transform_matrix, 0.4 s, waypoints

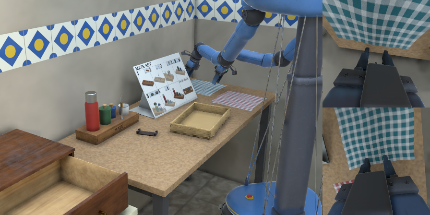R 534 242 61, 30 30 -91, 71 -71 0, 40. L 687 395 62, 30 30 -91, -71 71 0, 41. Base. Camera -1914 1069 866, 92 -18 -36, -19 -98 0
right matrix: 0.642 0.706 0.299 0.534 0.640 -0.708 0.298 0.242 0.422 0.000 -0.907 0.061; gripper: 0.040
left matrix: -0.641 -0.706 0.301 0.687 -0.641 0.708 0.296 0.395 -0.422 -0.003 -0.906 0.062; gripper: 0.041
base: 0.000 0.000 0.000

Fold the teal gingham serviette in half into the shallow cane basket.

right matrix: 0.647 0.700 0.302 0.544 0.635 -0.714 0.295 0.242 0.422 0.001 -0.907 0.017
left matrix: -0.647 -0.700 0.303 0.699 -0.636 0.714 0.294 0.393 -0.422 -0.003 -0.907 0.017
